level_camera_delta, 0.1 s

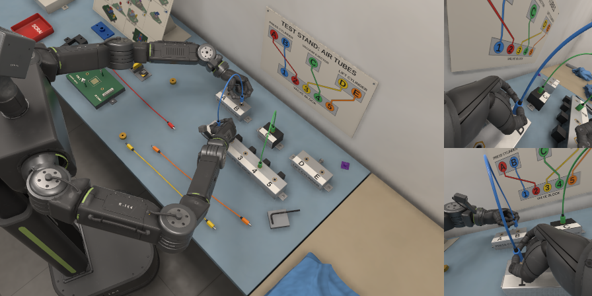R -25 1159 793, -40 54 74, 88 1 47, 3, tips 15 28 90, 15 49 91, 5 37 53, -8 36 47, -18 35 43. L 59 1158 886, 17 49 -85, -97 -4 -22, 2, tips 15 -28 90, 15 -49 91, 6 -38 53, -8 -36 47, -19 -35 43. Base. Camera 1235, -1 86 51, 100 1 0

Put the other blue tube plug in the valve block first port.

R500503500499500500498t500504498i500497499m500500500r500500501l501500501 L500504500501500500498t501496498i501503499m500500500r499500501l500500500 B500500500
